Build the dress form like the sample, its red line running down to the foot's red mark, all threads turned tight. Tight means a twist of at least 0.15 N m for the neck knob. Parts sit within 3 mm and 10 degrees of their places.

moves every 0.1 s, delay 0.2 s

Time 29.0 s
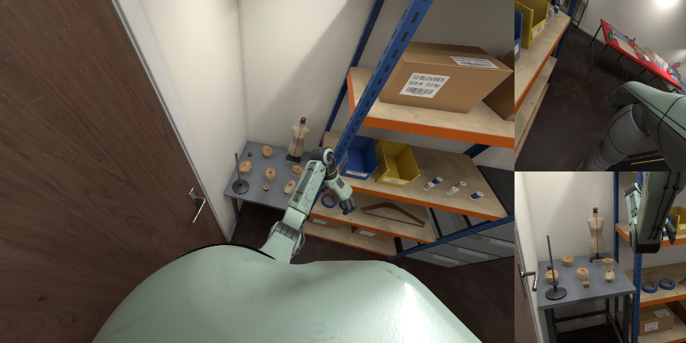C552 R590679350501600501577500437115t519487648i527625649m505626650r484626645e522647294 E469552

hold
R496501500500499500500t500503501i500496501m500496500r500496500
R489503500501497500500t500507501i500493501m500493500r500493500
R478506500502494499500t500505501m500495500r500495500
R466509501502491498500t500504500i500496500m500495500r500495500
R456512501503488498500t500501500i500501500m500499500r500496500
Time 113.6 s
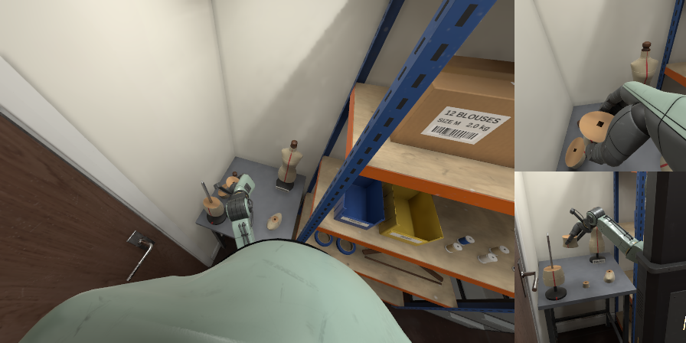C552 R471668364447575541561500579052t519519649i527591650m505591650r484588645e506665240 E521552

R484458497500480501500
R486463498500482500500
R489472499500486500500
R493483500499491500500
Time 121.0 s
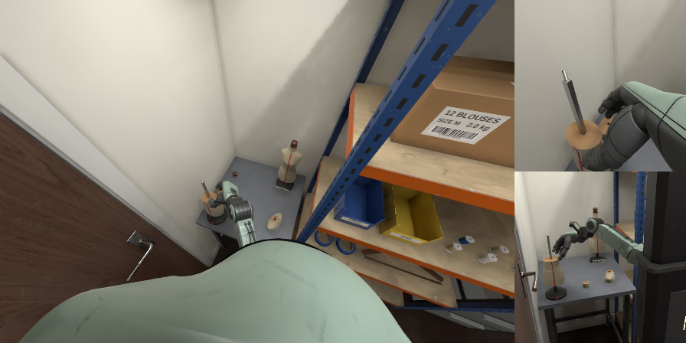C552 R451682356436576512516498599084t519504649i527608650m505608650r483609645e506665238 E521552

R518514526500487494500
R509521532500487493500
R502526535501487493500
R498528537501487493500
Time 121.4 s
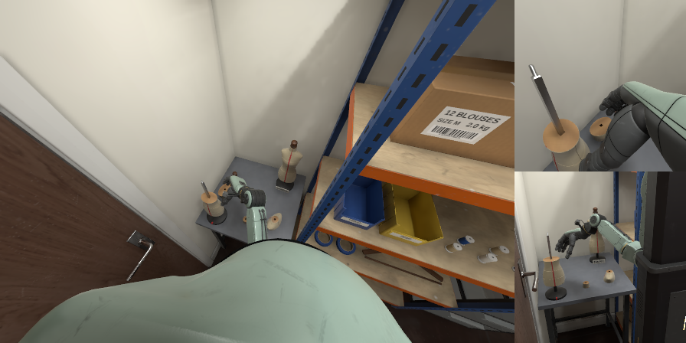C552 R460686364440580500498498600100t519496649i527616650m505615650r483616645e504665251 E521552

R496529538502487493500
R495528536502488493500
R495526533502489493500
R495524531502489494500
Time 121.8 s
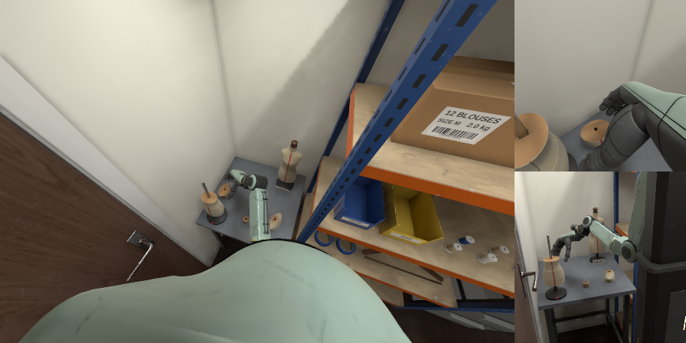C552 R460698379450586490477498597100t519496649i527616650m505615650r483616645e503662272 E521552

R495523529501490494500
R496518523501493495500
R497512515502496497500
R499506507502498498500
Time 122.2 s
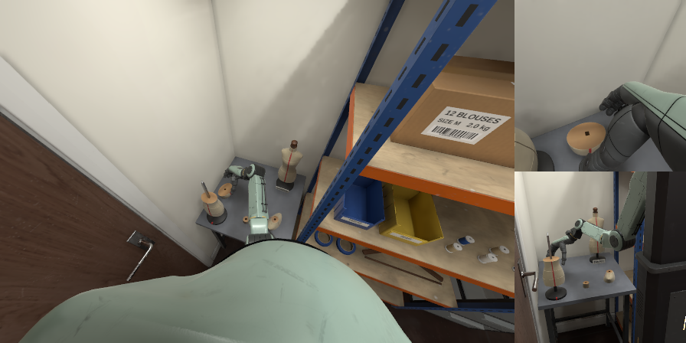C552 R459709393460590483460500592100t519496649i527616650m505615650r483616645e502654291 E521552

R500502502
hold
hold
R497506499
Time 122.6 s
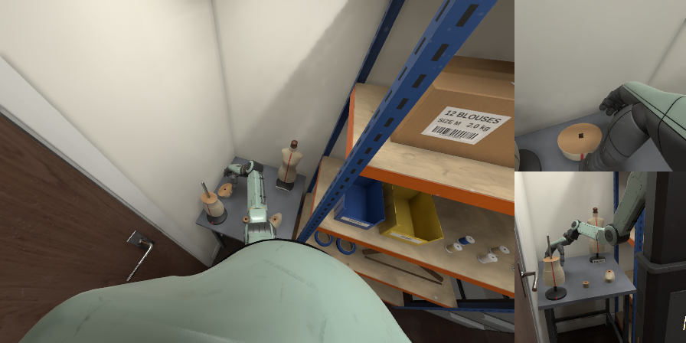C552 R459713397464591482456500590100t519496649i527616650m505615650r483616645e502651297 E521552

R495513497
R491522495
R488529494
R487531494
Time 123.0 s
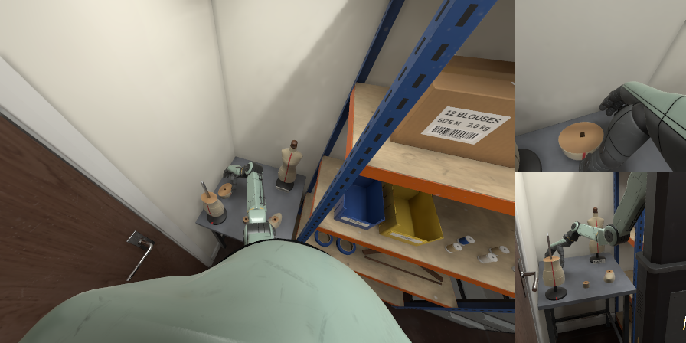C552 R457716397464591483456500590100t519496649i527616650m505615650r483616645e501651297 E521552

R489529495
R492522496
R494514497
R496508498
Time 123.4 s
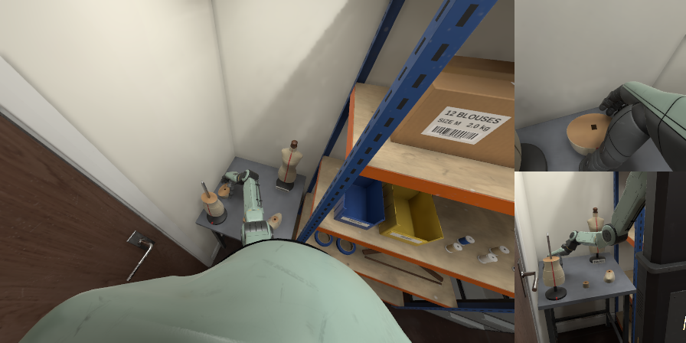C552 R452729394464591482456500590100t519496649i527616650m505615650r483616645e499650298 E521552

R498505498
hold
hold
hold
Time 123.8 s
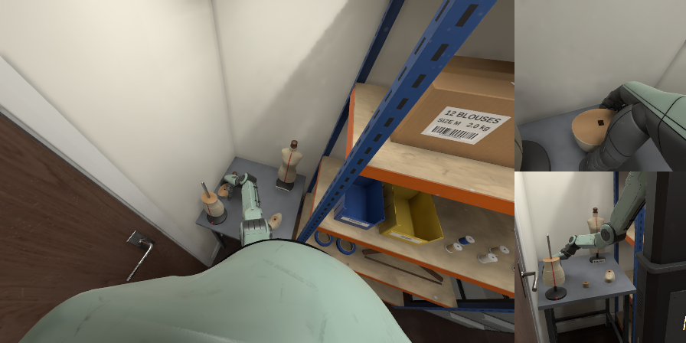C552 R450733393464591483456500590100t519496649i527616650m505615650r483616645e498649299 E521552

R500500500
Rt500501500i500499500m500499500r500498500
Rt500505500i500496500m500496500r500495500
Rt500508500i500492500m500492500r500492500
Rt500510500i500490500m500490500r500490500
Rt500511500i500490500m500489500r500489500
Rt500502500i501500500m500500499r500495500
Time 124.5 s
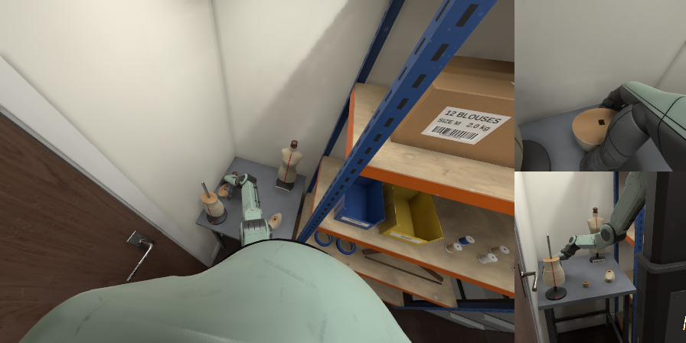C552 R450734393464592483456500590091t520501649i527612650m505611650r483611645e498649299 E521552

Rt500510500i500496500m500498499r500498500
Rt501521499i500491500m501495499
Rt501527498i500486500m501491500
Rm501490499r501495500
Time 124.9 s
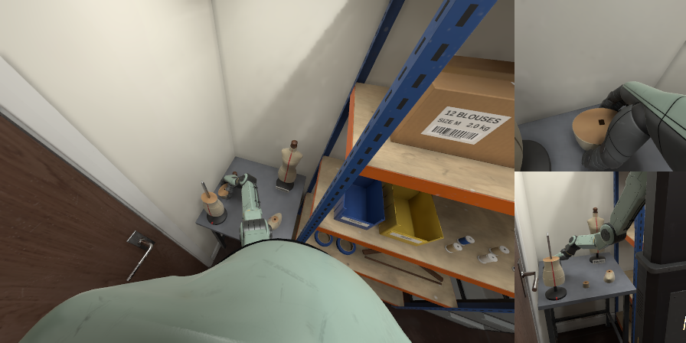C552 R450734393464592483456500590078t520508649i527605650m505606650r484603645e498649299 E521552

Rt500527497i499484499m500486499
hold
Rr500495500
Ri500486499
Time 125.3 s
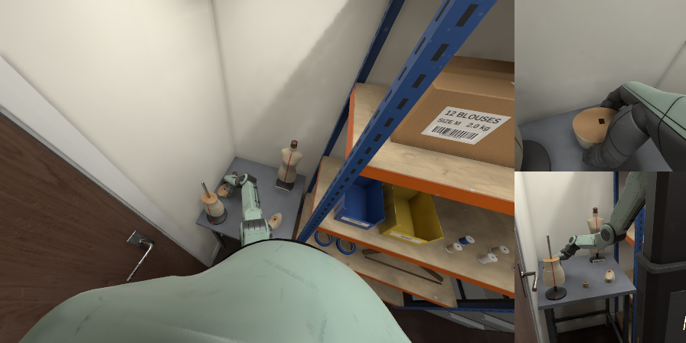C552 R450734393464592483456500590073t520511649i527602650m505605650r484601646e498649299 E521552

R500496500e500495501
R500489500e500488501
R500481500e500481501
R500476500e500479500
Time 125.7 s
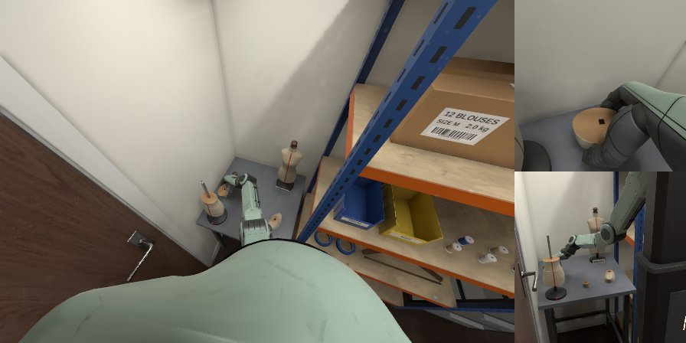C552 R450734393464591483456500590073t521511649i527601650m504605650r483601646e498650299 E521552

R500472500e501480498
R500474500e501481498
R500478500e500480500
R500480500e500479501
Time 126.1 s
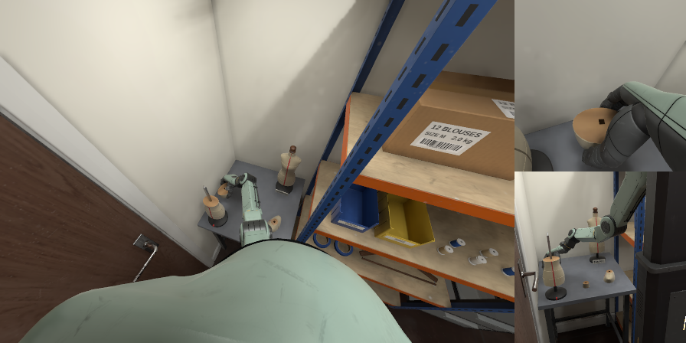C552 R450732393464592483456499590073t521511649i527601650m504605650r483601646e498651299 E521552

R500479500t498528496m501488499e500478501
R500478500e500478501
R500479500e500478501
R501483500e500477503
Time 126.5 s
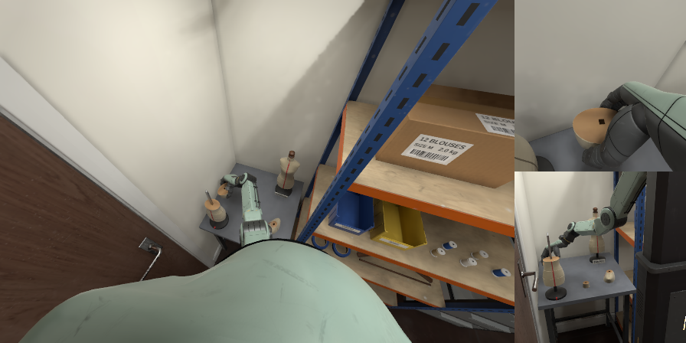C552 R450732393464592483456500590073t520511649i527601650m505605650r483601646e498651298 E521552

R501490500e500482504
Rt499527497i499487499
hold
Rt499526497i499488499m501489499
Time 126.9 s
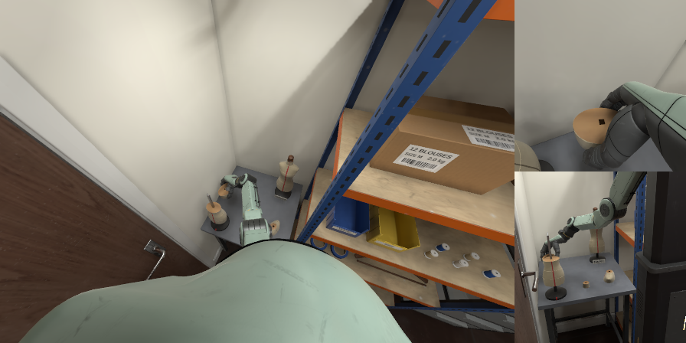C552 R450734393464592483456500590073t520511649i528601650m505605650r483601646e498650300 E521552

hold
hold
R501493496500503500500
R503487492500506500500t499528496i500487499
R504482489500508500500
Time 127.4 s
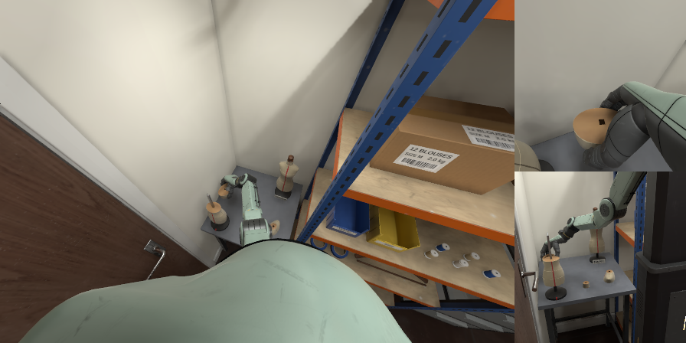C552 R450734393464592483456500590073t520510649i527601650m505605650r483601646e498649300 E521552

R505478487500510500500
R505477486500511500500
R505476485500512500500
R506472484499514501500
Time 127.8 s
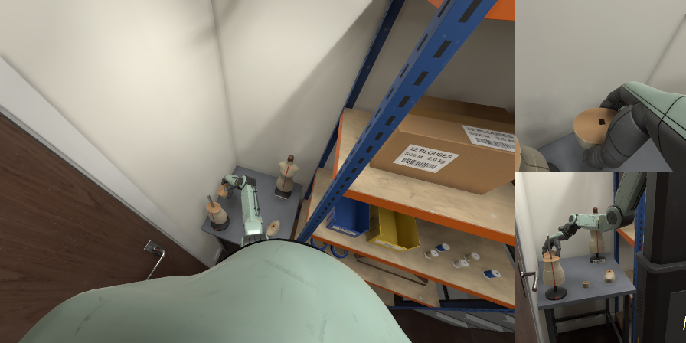C552 R452726389462592487468500595073t520510649i528601650m505605650r483601646e499656286 E521552

R507469482499515501500
R508467480500516500500
R508464479500517500500
R509462478499518500500
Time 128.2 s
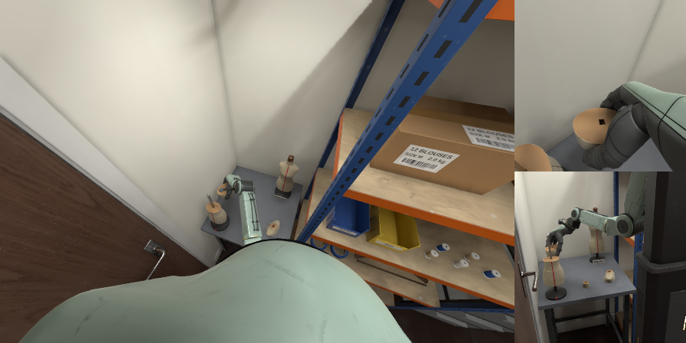C552 R455714382459591496489500599073t520510649i528601650m505605650r483601646e500662270 E521552

R509458476499520500500
R509455474499522500500
R510454472499523500500
R509455472499523500500
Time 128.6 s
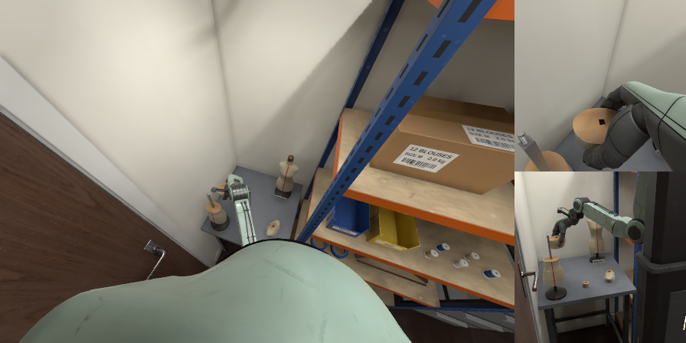C552 R459697373460591508517500598073t520510649i528601650m505605650r483601646e502665257 E521552

R504457471499522500500
R498463470499522500500
R490472470499520499500
R484481472499517499500
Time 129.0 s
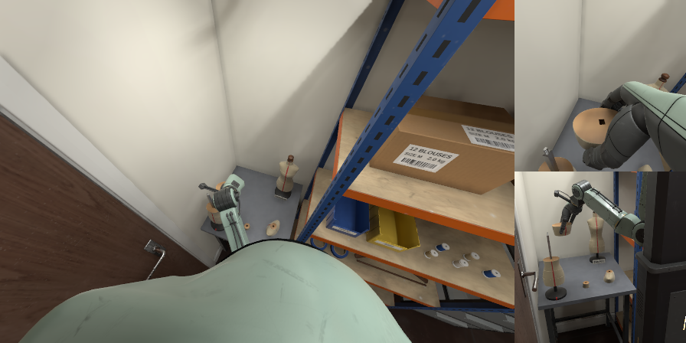C552 R463677361464591521551500586073t520510649i528601650m505605650r483601646e502665250 E521552

R484489478499512500500
R488495486498508500500
R493498494
R497500499
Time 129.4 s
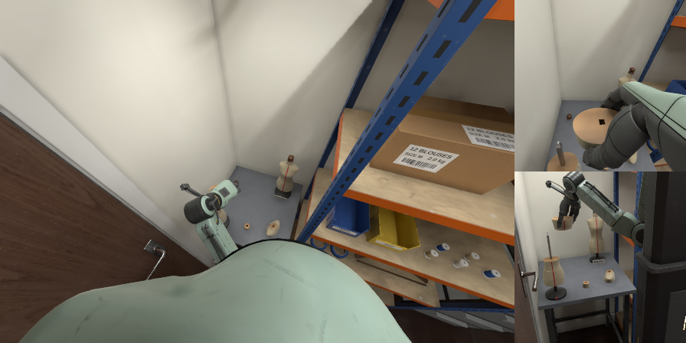C552 R458667349471591531572499569073t520510649i528601650m505605650r483601646e500665251 E521552

hold
hold
R495500502
R489501505
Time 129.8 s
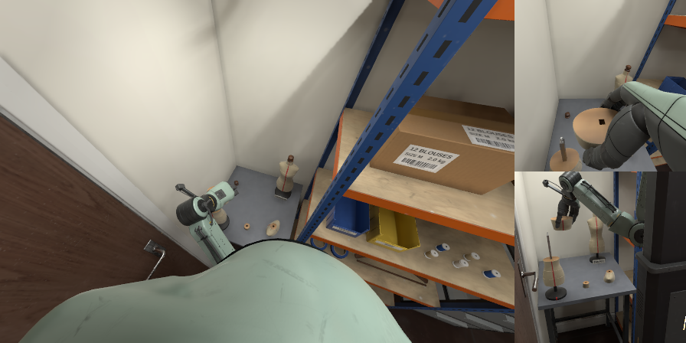C552 R457667347472591530574500567073t520510649i528601650m505605650r483601646e498665252 E521552

R481502509499500499500
R474502513
R471502514499501499500
R473502512
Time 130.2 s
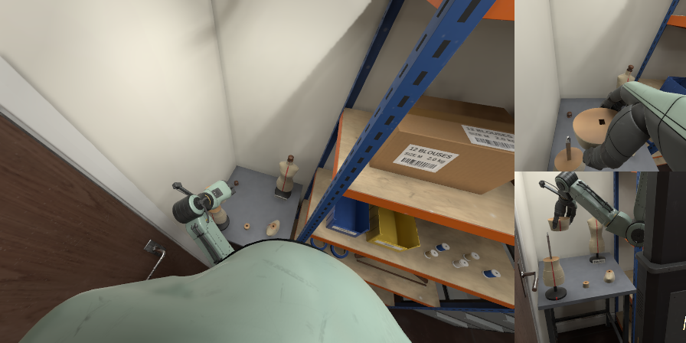C552 R452667350473592529574500567073t520510649i528601650m505605650r483601646e495664256 E521552

R479501509
R487500506500500500500
R494500503
hold
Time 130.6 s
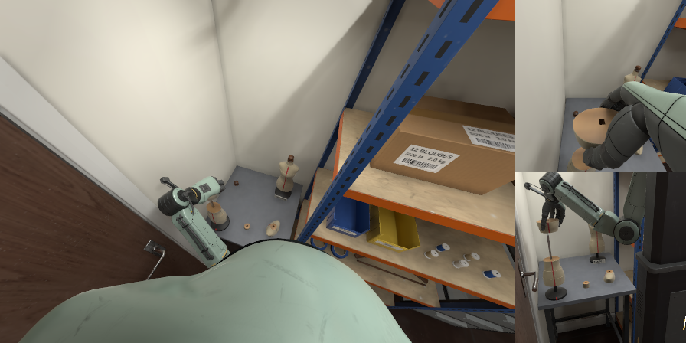C552 R441669355475592529575500566073t520510649i528601650m505605650r483601646e487662263 E521552

hold
hold
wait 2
R500502500
R500504500i499487499m500488499r501495499
